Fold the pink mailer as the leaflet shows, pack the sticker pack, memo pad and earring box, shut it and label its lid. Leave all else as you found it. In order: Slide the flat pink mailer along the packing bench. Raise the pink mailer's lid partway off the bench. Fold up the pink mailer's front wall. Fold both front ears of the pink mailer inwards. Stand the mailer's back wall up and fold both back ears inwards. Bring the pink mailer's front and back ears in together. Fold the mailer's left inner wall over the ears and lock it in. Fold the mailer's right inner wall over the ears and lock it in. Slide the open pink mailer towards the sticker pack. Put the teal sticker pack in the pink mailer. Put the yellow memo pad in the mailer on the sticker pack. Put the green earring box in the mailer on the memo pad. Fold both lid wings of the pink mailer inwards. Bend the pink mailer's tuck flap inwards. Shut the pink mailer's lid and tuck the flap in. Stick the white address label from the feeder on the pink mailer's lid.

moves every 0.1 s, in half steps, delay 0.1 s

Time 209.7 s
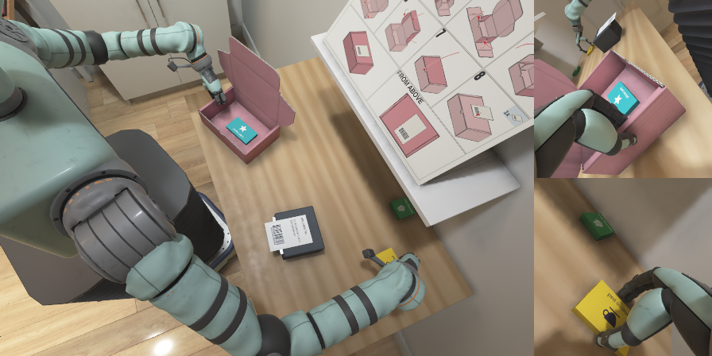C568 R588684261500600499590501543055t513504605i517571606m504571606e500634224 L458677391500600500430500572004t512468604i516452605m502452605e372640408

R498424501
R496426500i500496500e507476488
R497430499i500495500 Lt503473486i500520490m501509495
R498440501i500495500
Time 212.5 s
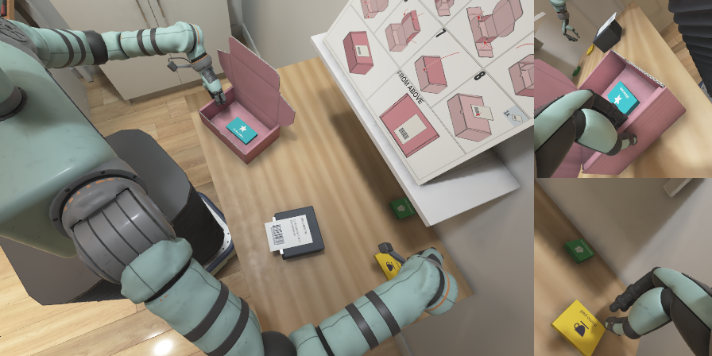C568 R588663261500600500590501543012t513523605i518542605m504553605e502625218 L458677391500600500430500572004t512468604i517452605m502452605e372640408

Rt499506500m500495500
Rt499506500m500495500
R491496504t500506500m500495500
R465496533500498500500t500506500m500495500
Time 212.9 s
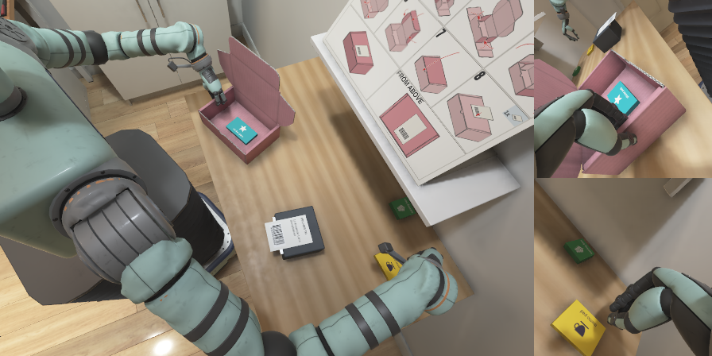C568 R588663261500600500590501543002t512530605i518542605m504547605e502625218 L458677391500600500430500572004t512468604i517452605m502452605e372640408

R435498562500494500500t500506500m500495500
R420498574500492500500t501507498i499496499m500498499
R418498575500494500500t501513495i499492497m500496498
R421500576500494500500i499492497e489520505
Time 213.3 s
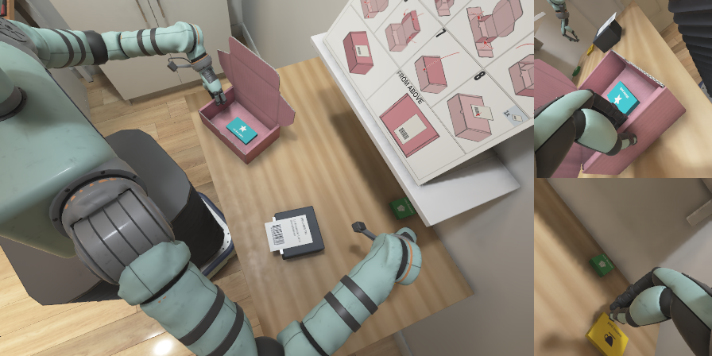C568 R575663274500600499588500547000t512535605i518543606m504543605e499627216 L458677391500600500430500572004t512468604i517452605m502452605e372640408

R421500576501492502500t501504499i500497499m500499500e494524512
R421498576501492502500e499522516
R421498576501492502500t501503499
R421498576503492501500
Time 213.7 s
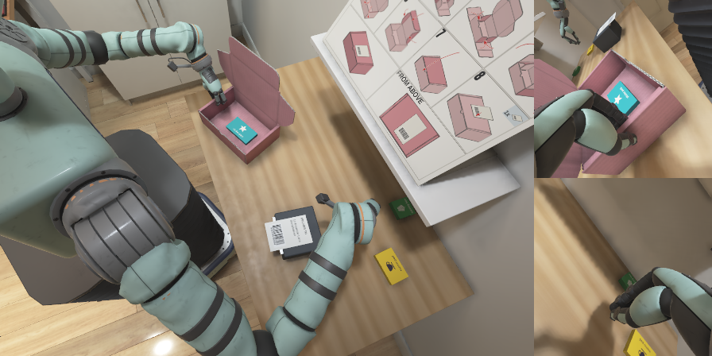C568 R558664291500600499586500551000t512535605i518543606m504542605e497631217 L458677391500600500430500572004t512468604i517452605m502452605e372640408

R421498576501494502500t501503499
R421498576500494500500
R421498576500492500500
R423498575501492502500e508538558
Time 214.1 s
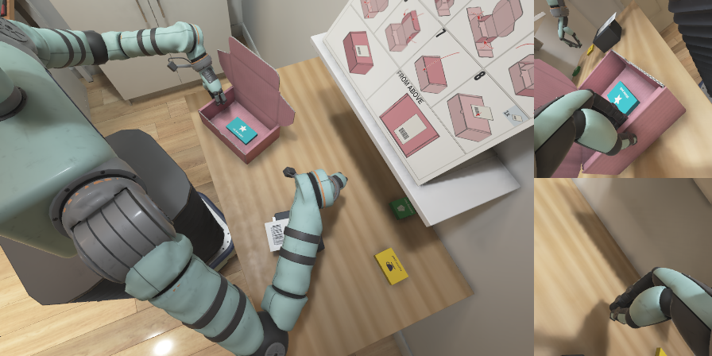C568 R540664308500600499583500556000t512535604i518542606m504542605e499636224 L458677391500600500430500572004t512468604i517452605m502452605e372640408

R423498575501492502500
R423498575501492502500
R423498575501492502500
R422500573501494502500 Lt502473487
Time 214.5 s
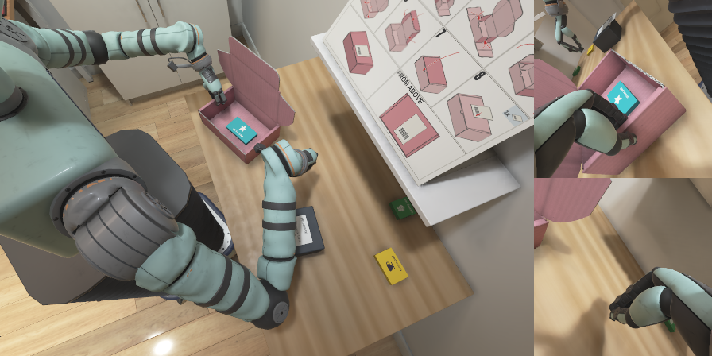C568 R523664325500600499580501560000t512535604i518542606m504542605e501644239 L458677391500600500430500572004t512468604i517452605m502452605e372640408

R422500573500494500500
R423498575500492500500
R423498575501492502500
R423500575503494501500
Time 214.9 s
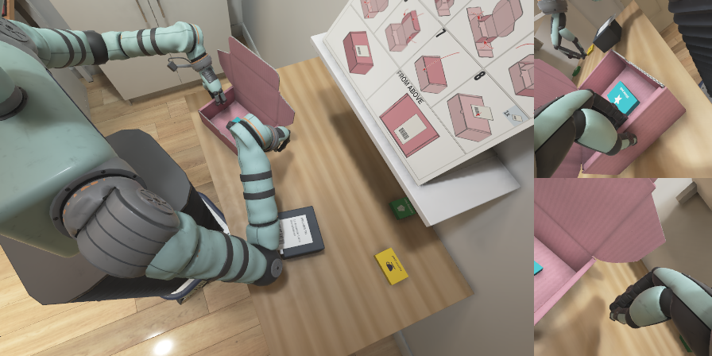C568 R506665342500600499577501564000t512535604i518542606m504542605e498652258 L458677391500600500430500572004t512468604i517452605m502452605e372640408

R425500574502494499500
R425502574500492500500
R426504573501492502500e472500576
R434514567503494501500e483494561
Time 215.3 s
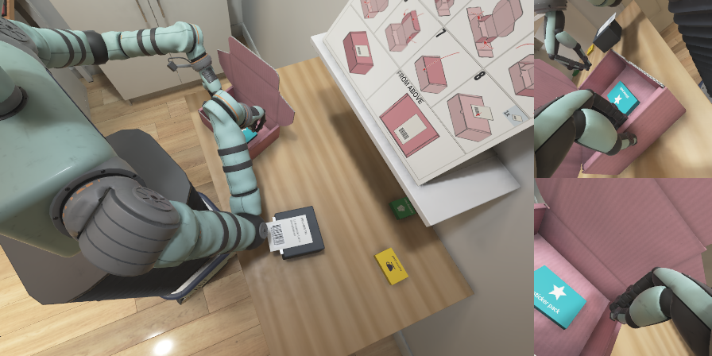C568 R489666359500600499573501568000t512535604i518542606m504542605e489656277 L458677391500600500430500572004t512468604i517452605m502452605e372640408

R449528556502496499500e490492545
R468548535e502492519
R484564517501498502500
R494558505
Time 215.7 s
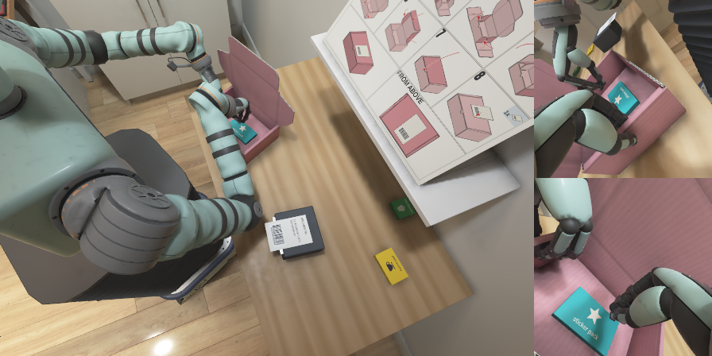C568 R479675370501600499571500570000t512535604i518542606m504542605e486655288 L458677391500600500430500572004t512468604i517452605m502452605e372640408

R500542500
R501526497t500503498
R501518497i500498499
R501508497t500493501i501508502m499509502
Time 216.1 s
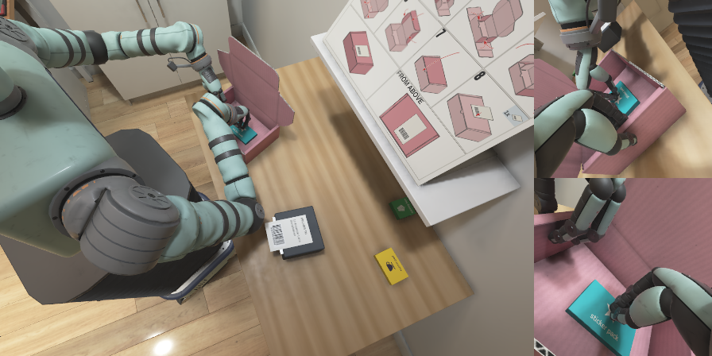C568 R479684371500600499571501570000t512535604i518542606m504542605e488655286 L458677391500600500430500572004t512468604i517452605m502452605e371640408

Rt500475502i502526503m499524503
Rt500464501i501533501m500533501
Rt500468499i499532498m500532498
Ri499523496m501525496
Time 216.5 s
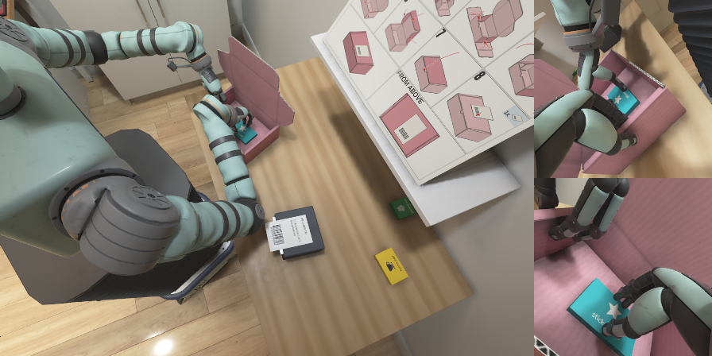C568 R479684371500600499571501570045t512510606i520567608m503567607e488655285 L458677391500600500430500572004t512469604i517452605m502452605e372640408

Rt501492498i498511497m500512497
Ri499503499m500503500
Rt501499500i499499500m500498501
hold
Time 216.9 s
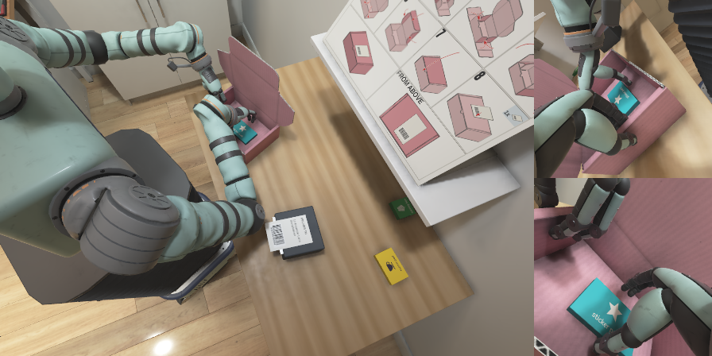C568 R479685371500600499571501570074t513497604i518583605m503584605e488655285 L458677391500600500430500572004t512468604i517452605m502452605e372640408

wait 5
R501498497
hold
hold
hold
R505456491e504498505
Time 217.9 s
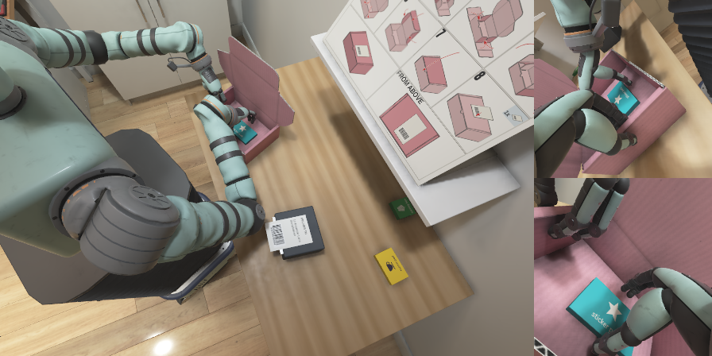C568 R479685371500600499571501570073t513497604i518582605m503582605e488655285 L458677391500600500430500572004t512468604i517452605m502452605e372640408

R512418483t500498500i500502500m500502500e501498506
R526422470500502500500e499502494
R540440454500504500500e506504475
R554460436500506500500e518502454
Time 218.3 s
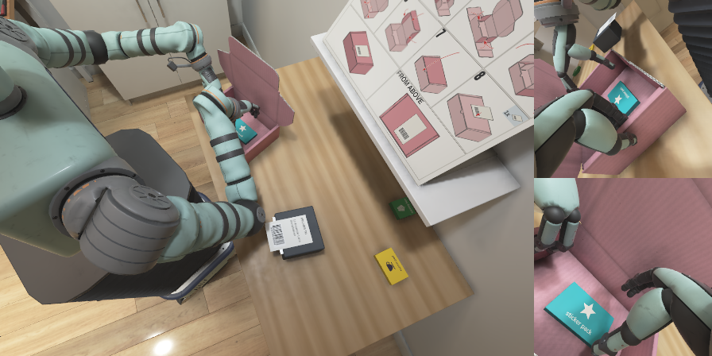C568 R484671366499600500572501570076t513495604i518584605m503583605e488655285 L458677391500600500430500572004t512468604i517452605m502452605e372640408

R566474424500508500500e527498436
R572482419499508498500e531494425
R573488421499508498500e531486421
R574492422498508501500e532480418
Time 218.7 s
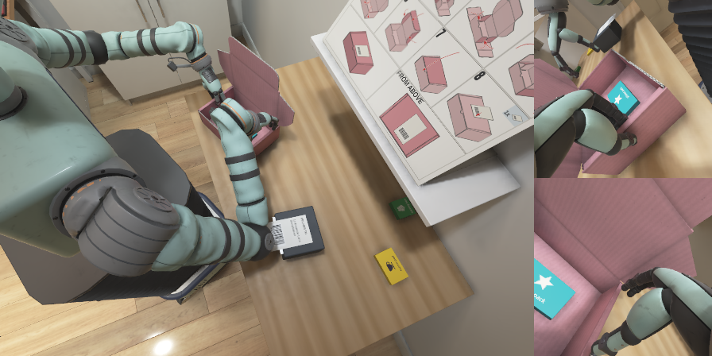C568 R498666350500600500575500566077t513495604i518584605m503584605e493655271 L458677391500600500430500572004t512469604i517452605m502452605e372640408

R576496422498508501500e530474415
R576498422499508498500e525470413
R575498424499506498500e518464414
R575498424499506498500e513462416
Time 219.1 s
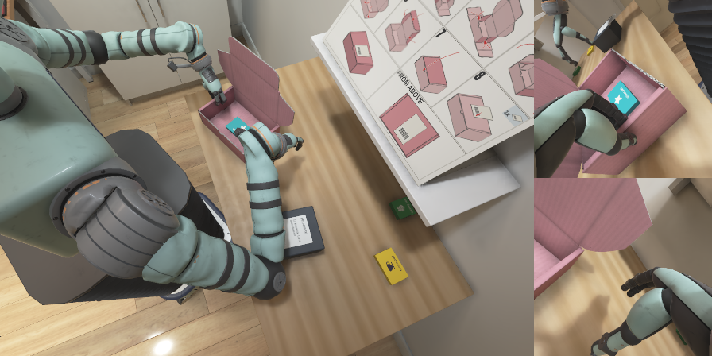C568 R515665333499600500579501562077t513495604i518584605m503584605e500649251 L458677391500600500430500572004t512469604i517452605m502452605e372640408

R574498422500508500500
R575500424500508500500
R575498424499508498500
R575498424499508498500
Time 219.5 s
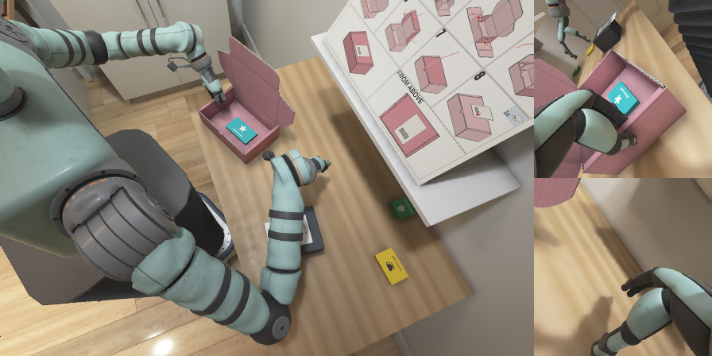C568 R532665316499600500582501557077t513495604i518584605m503584605e501640233 L458677391500600500430500572004t512469604i517452605m502452605e372640408

R575498424499508498500
R575498424499508498500
R575498424499508498500
R573498425500508500500
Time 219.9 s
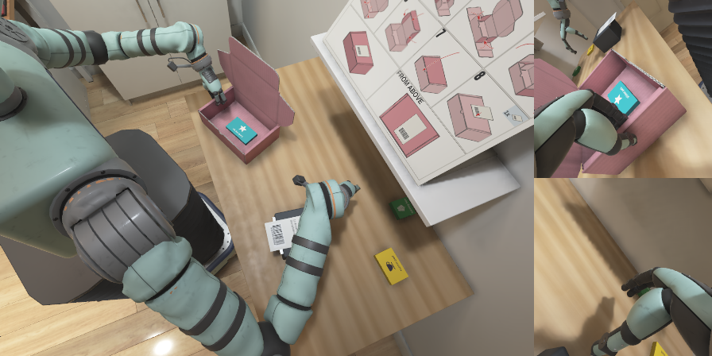C568 R550666299499600500585501553077t513495604i518584605m503584605e499632221 L458677391500600500430500572004t512469604i517452605m502452605e372640408

R572498423500508500500e494482478
R574498422499508498500e496486487
R575498424499506498500e503486492
R573498425499506498500
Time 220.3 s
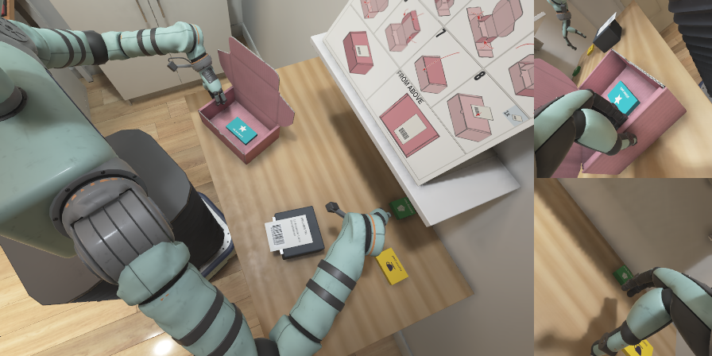C568 R567666282499600500588501548077t513495604i518584605m503584605e498627215 L458677391500600500430500572004t512469604i517452605m502452605e372640408

R573498425499508498500
R575496426499508498500
R569496431499508498500
R541496456
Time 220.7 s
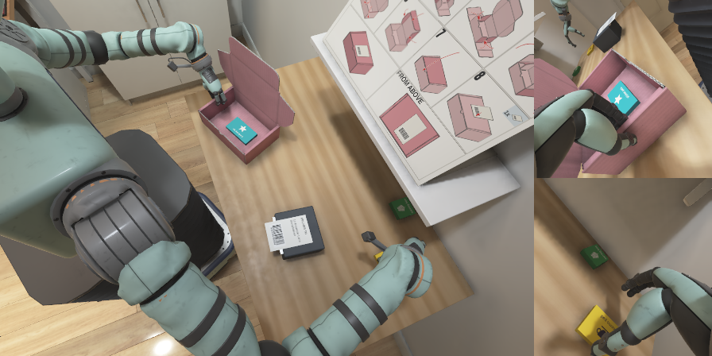C568 R584666265499600500590501543077t513495604i518584605m503584605e501623215 L458677391500600500430500572004t512469604i517452605m502452605e372640408

R515496484
R501496497
hold
hold
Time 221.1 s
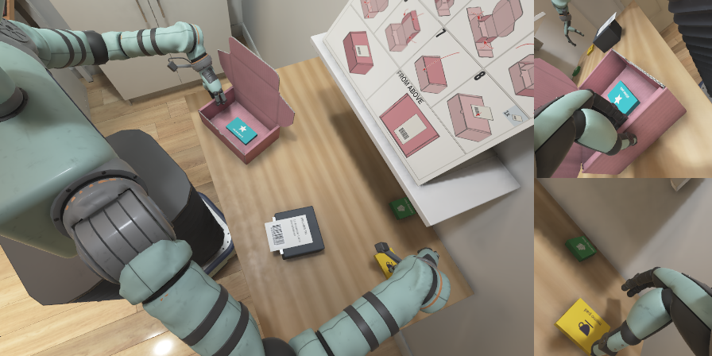C568 R588666261500600500591500542077t513495604i518584605m503584605e502622216 L458677391500600500430500572004t512469604i517452605m502452605e372640408

hold
hold
R495496503
hold
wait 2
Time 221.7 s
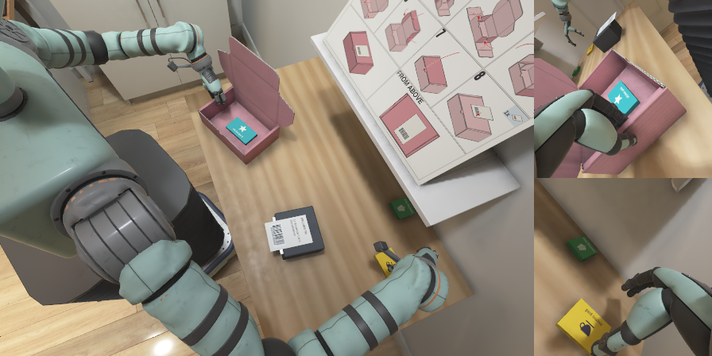C568 R587666262500600500591500542077t513495604i518584605m503584605e502622216 L458677391500600500430500572004t512469604i517452605m502452605e372640408

R498534496500502500500
R501572493
R502578495499502498500
R500570496t500503500i500496500m500497500
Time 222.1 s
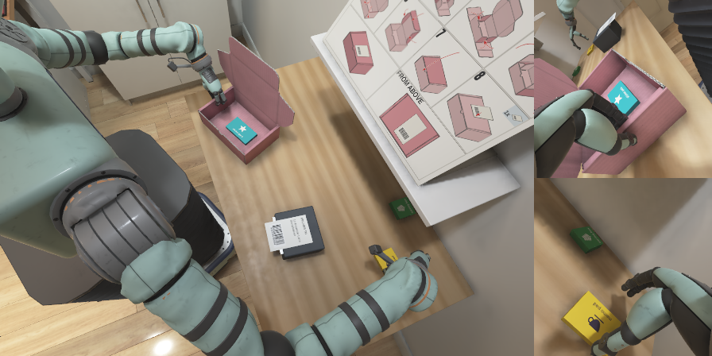C568 R588677261499600500591501541077t513495604i518584605m503584605e501626218 L458677391500600500430500572004t512469604i517452605m502452605e372640408

R498554496t500505500i500494500m500495500
R497536499t500505500
R496518500t500505500i500495500m500495500
Rt500505500i500494500m500495500
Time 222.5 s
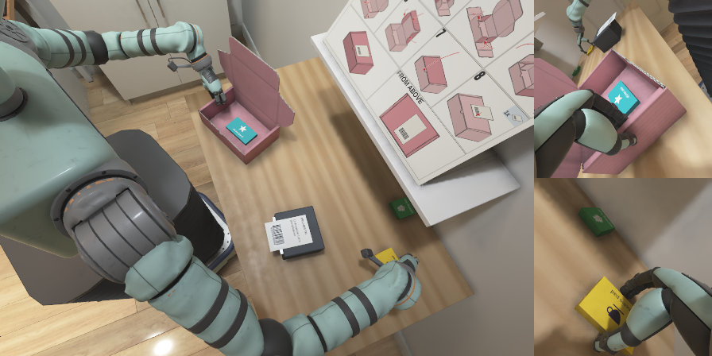C568 R588688260500600500591500540067t513500605i518578605m503579605e500632222 L458677391500600500430500572004t512469604i517452605m502452605e372640408

Rt500505500i500494500m500495500
Rt500505500i500494500m500495500
Rt500505500i500494500m500495500
Rt500505500i500495500m500495500
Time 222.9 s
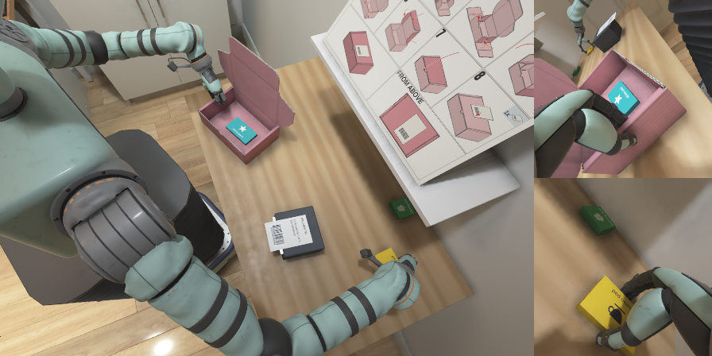C568 R588689260500600499591500540055t513505605i518571605m504573605e500633222 L458677391500600500430500572004t512469604i517452605m502452605e372640408

Rt500499500i500500501m500495500
R498494501t500499500m500495500
R498484501t500507500i500495500m500499500
R497470499t500516499i500491499m500498499
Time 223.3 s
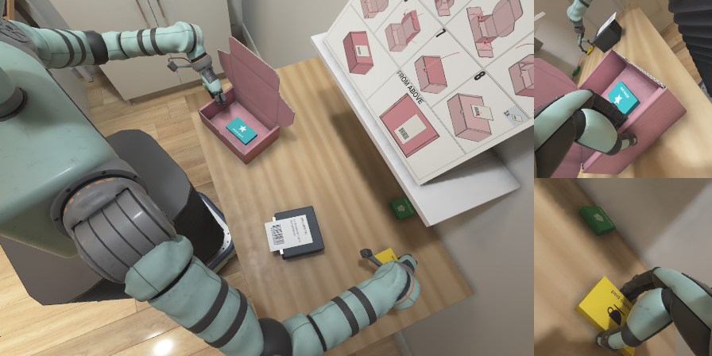C568 R588688260500600499591500540054t513504604i518571606m504569606e500633222 L458677391500600500430500572004t512469604i517452605m502452605e372640408

R497450499t501522498i500488498m500496499e502486490
R498432501t501520498m500495499
R498424501i499487498m500493499
R496426500
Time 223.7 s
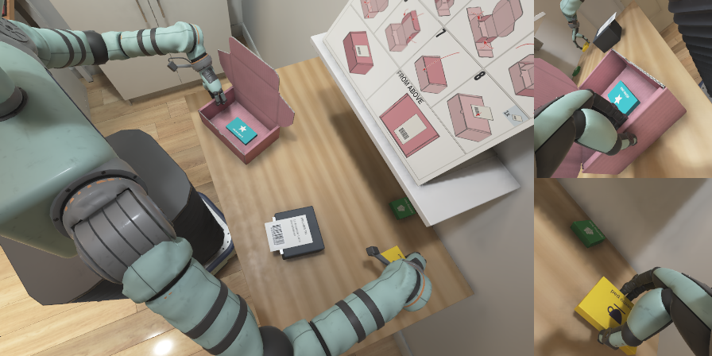C568 R588677260500600499591500540050t513507604i518569605m503570605e501629219 L458677391500600500430500572004t512469604i517452605m502452605e372640408

R497432499
R498440501
R498462501
hold
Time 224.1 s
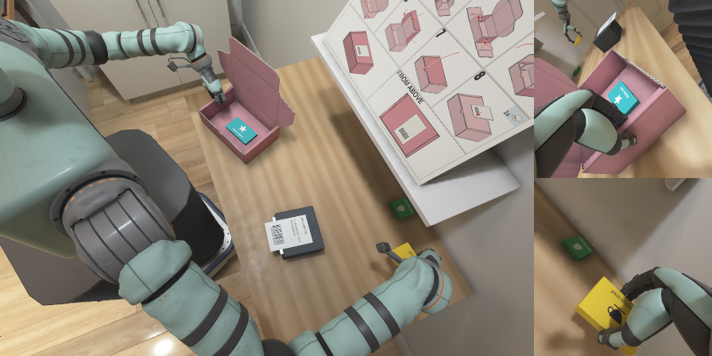C568 R588663260500600499591500540050t513507605i517569605m503570605e502622216 L458677391500600500430500572004t512469604i517452605m502452605e372640408

R497494499
hold
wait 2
R465498533500498500500
R431498564500494500500
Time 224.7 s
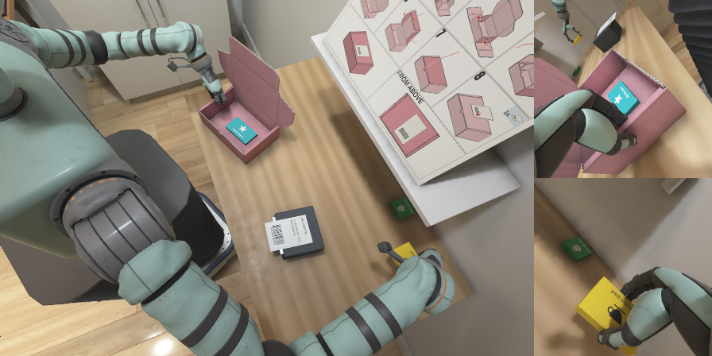C568 R587663261500600499591500540050t513507605i517569605m503570605e502621215 L458677391500600500430500572004t512469604i517452605m502452605e372640408

R421496576500492500500e484516494
R419498576500492500500
R419500576501492502500
R419500576501492502500
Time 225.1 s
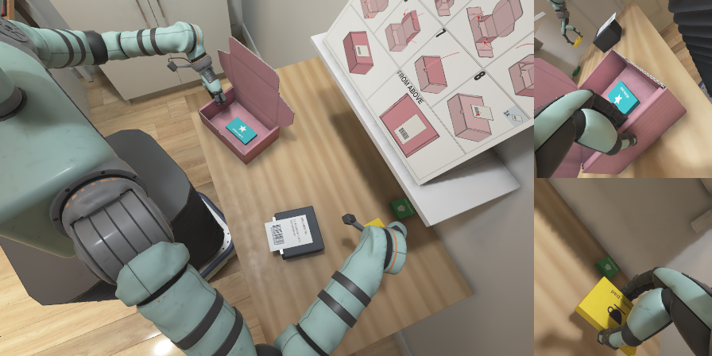C568 R570663278500600499589500545050t513507605i517569605m503570605e499624213 L458677391500600500430500572004t512469604i517452605m502452605e372640408

R421498576501492502500
R421498576501492502500e505526524
R420498578502492499500 Lt502472486i499519491
R420498578502492499500
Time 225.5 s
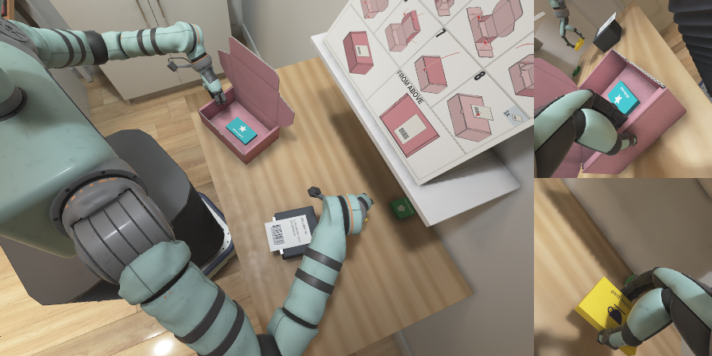C568 R553664295500600499586500550050t513507605i517569605m503570605e499628216 L458677391500600500430500572004t512469604i517453605m502452605e372640408

R421498576501492502500
R422498573501492502500 Li498518492
R423498575501492502500
R421498576501492502500
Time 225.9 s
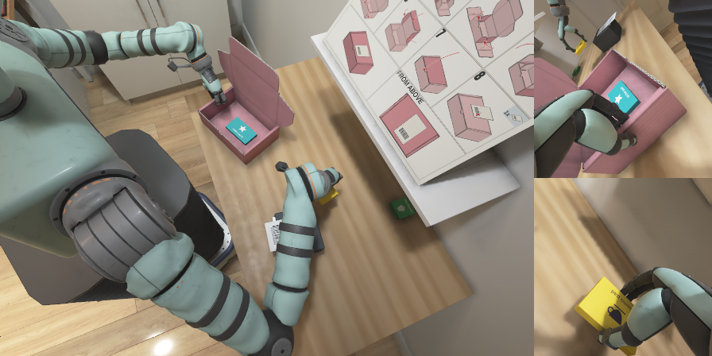C568 R536664312500600499583500555050t513507605i517569605m503570605e502634225 L458677391500600500430500572004t512469604i519453605m502452605e372640408

R421498576500494500500 Li497516492
R423498575500494500500
R422498573501492502500
R422498573501492502500
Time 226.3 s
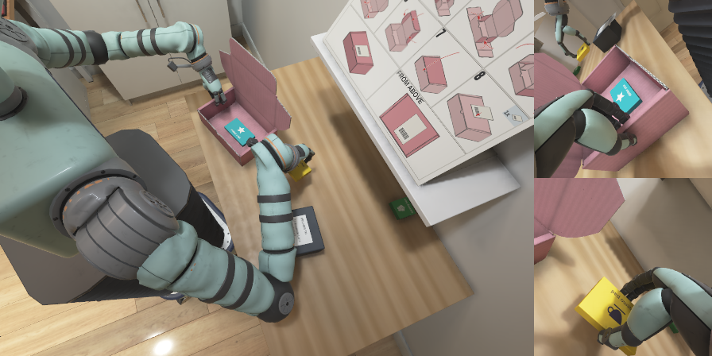C568 R519665329500600499581500559050t513507605i517569605m503570605e503643242 L458677391500600500430500572004t512469604i520453605m502451605e372640408

R423498575501492502500
R423498575500492500500
R423500575500492500500 Lt503472485
R423500575501492502500
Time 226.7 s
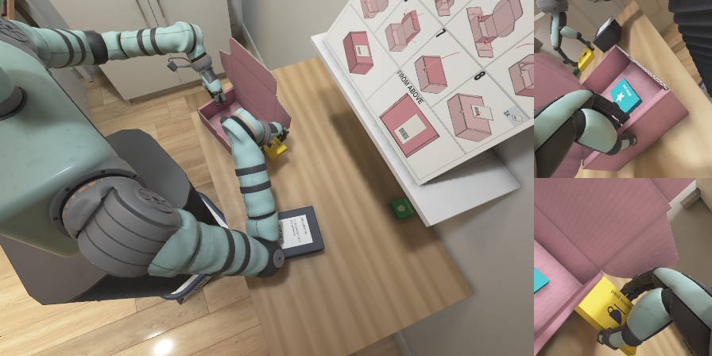C568 R502665346500600499577501564050t513507605i517569605m503570605e499651262 L458677391500600500430500572004t512469604i520453605m502451605e372640408

R425500576503492501500
R427504575502492499500
R437514568500494500500e478496566
R449528556501496502500e492490548
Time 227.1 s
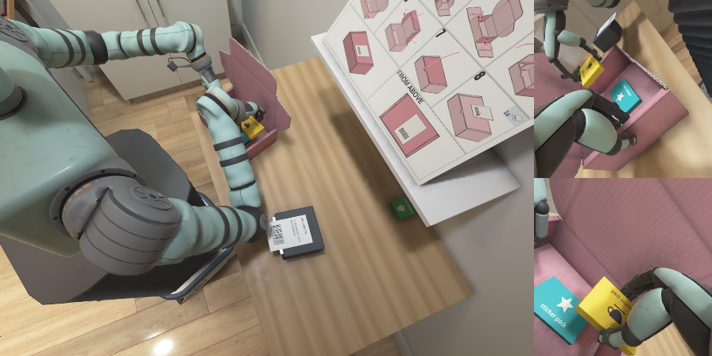C568 R485667363500600499573500568050t513507605i517569605m503570605e490655281 L458677391500600500430500572004t512468604i520453605m502451605e372640408

R468548535503496501500
R486564518 Lt504473486i497517492m501510495
R496556506
R500542500
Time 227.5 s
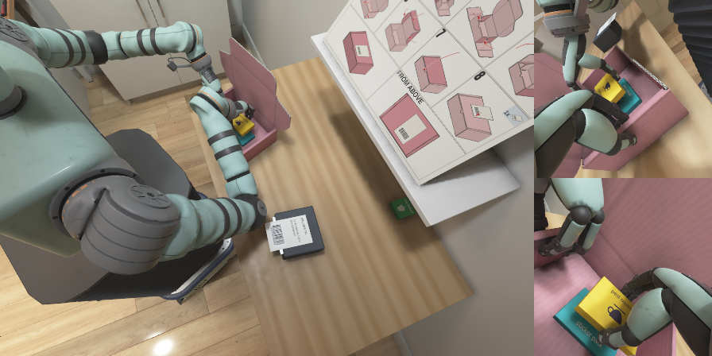C568 R479678371500600499572500570050t513507605i517569605m503570605e489654287 L458677391500600500430500572004t512468604i518452605m502451605e372640408

R501528497 Li499520490
R501518497t500515499i500491499m500495499e510496497
R501508497t500505500i500497500m500498500
Rt500499500i500501500m500501500 Li498518491
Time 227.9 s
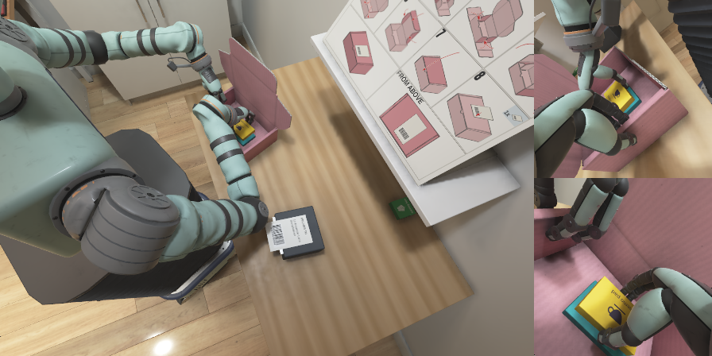C568 R479685371500600500572500570050t513507605i517569605m503570605e490654286 L458677391500600500430500572004t512468604i519453605m502451605e372640408

Rt500499500i500501500
Rt500498500i500502500m500502500
Rt500498500i500502500m500503500
Rt500495500i500507500m500506500
Rt500492500i500510500m500510500 Li499519490
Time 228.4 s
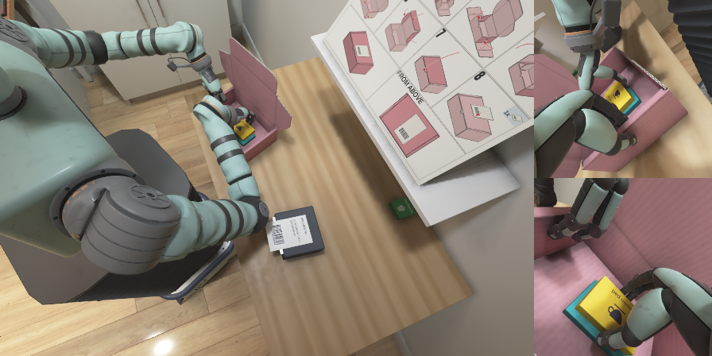C568 R479685371500600500572500570056t513504605i517572605m503572605e491654286 L458677391500600500430500572004t512468604i517453605m502451605e372640408

Rt500494500
hold
Li498518492
hold
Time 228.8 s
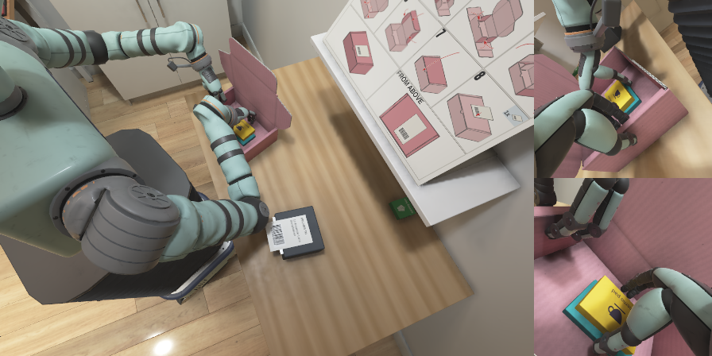C568 R479685371500600500572500570072t513497605i517581605m503581605e491654286 L458677391500600500430500572004t512469604i519453605m502451605e372640408

hold
Li499519490
hold
hold
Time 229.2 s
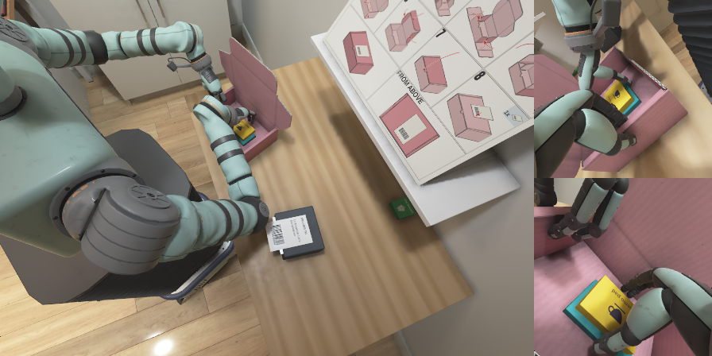C568 R479685371500600500572500570073t513497605i517581605m503582605e491654286 L458677391500600500430500572004t511468604i517453605m502451605e372640408

Li498517491
hold
R500498496
Li499519491
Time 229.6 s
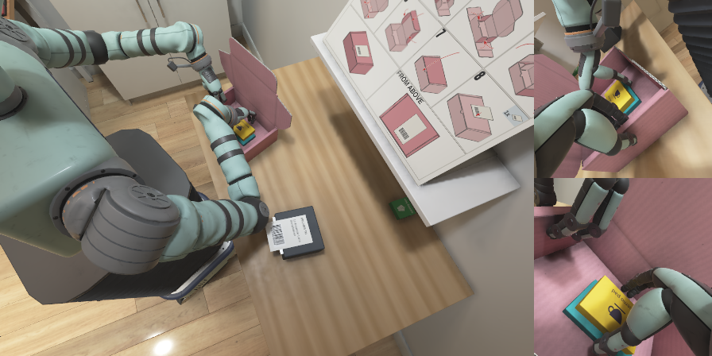C568 R479685371500600500572500570073t513497605i517581605m503582605e491654286 L458677391500600500430500572004t512468604i517453605m502451605e372640408

hold
hold
R504456494500504500500 Li497518491
R508416485500506500500t500498500i500502500m500502500
